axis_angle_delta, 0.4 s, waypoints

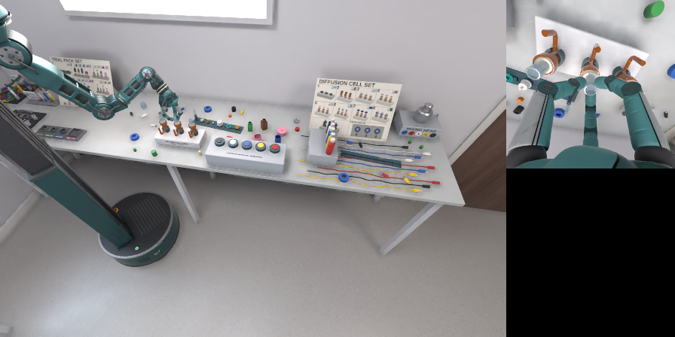R 496 -137 157, -1 -1 -100, -40 92 0, 16, tips 0 -17 152, 14 8 152, -14 8 152. Base. Camera 163 -1189 986, 39 48 -79, 75 -66 -3

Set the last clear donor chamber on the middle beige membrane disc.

position: 0.2 -0.1 -0.2; rotation: -0.42 -0.88 0.23 0.1; gripper: 0.1; thumb: 0.0 0.8 -0.3; index: -1.1 -0.7 -0.6; middle: 1.0 -0.6 -0.5
base: 0.0 0.0 0.0
